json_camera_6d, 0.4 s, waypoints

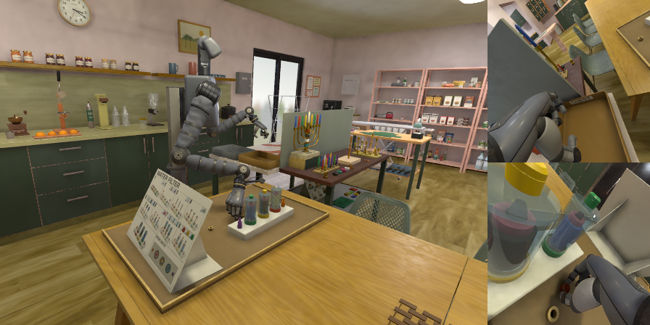R -28 259 1208, -3 96 26, -30 24 -92, 5, tips 15 31 125, 16 60 126, 6 43 72, -10 40 63, -21 39 57. L 125 -175 1931, -3 96 26, -92 -13 36, 28, tips 16 -17 107, 16 -77 108, 6 -44 74, -10 -40 66, -21 -39 59. Base. Camera 1361, 3 -96 -27
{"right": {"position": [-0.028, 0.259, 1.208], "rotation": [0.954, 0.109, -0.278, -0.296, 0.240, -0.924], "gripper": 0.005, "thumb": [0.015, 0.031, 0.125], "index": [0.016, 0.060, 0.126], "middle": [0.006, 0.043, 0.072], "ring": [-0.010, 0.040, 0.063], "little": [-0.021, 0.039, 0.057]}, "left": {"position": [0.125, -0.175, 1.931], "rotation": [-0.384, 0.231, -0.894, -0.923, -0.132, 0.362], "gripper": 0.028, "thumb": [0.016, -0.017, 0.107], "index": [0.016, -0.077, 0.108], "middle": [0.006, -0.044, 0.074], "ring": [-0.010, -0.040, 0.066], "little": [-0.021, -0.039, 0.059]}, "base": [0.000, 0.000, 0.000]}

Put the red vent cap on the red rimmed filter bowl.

{"right": {"position": [-0.024, 0.215, 1.196], "rotation": [0.955, 0.109, -0.277, -0.296, 0.248, -0.922], "gripper": 0.000, "thumb": [0.016, 0.042, 0.122], "index": [0.018, 0.050, 0.123], "middle": [0.006, 0.043, 0.067], "ring": [-0.010, 0.040, 0.059], "little": [-0.021, 0.040, 0.054]}, "left": {"position": [0.126, -0.175, 1.931], "rotation": [-0.383, 0.230, -0.894, -0.923, -0.131, 0.362], "gripper": 0.028, "thumb": [0.016, -0.018, 0.107], "index": [0.016, -0.076, 0.107], "middle": [0.006, -0.044, 0.074], "ring": [-0.010, -0.041, 0.066], "little": [-0.021, -0.039, 0.059]}, "base": [0.000, 0.000, 0.001]}
